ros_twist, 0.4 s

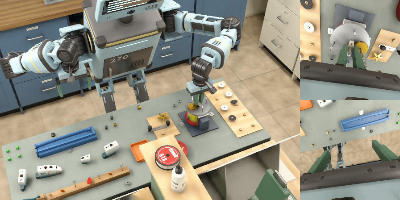R 374 -333 288, 0 -1 -100, -1 -100 1, 110. L 502 198 121, 0 0 -100, 0 -100 0, 15. Base. Camera 1603 -481 1424, -65 26 -71, 39 92 -2

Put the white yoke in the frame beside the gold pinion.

right_twist: {linear: {x: 0.000, y: 0.000, z: 0.000}, angular: {x: 0.00, y: 0.00, z: 0.00}}
right_gripper: {position: 0.110}
left_twist: {linear: {x: 0.000, y: 0.000, z: -0.010}, angular: {x: 0.00, y: 0.00, z: 0.00}}
left_gripper: {position: 0.000}
cmd_vel: {linear: {x: 0.000, y: 0.000}, angular: {z: 0.000}}
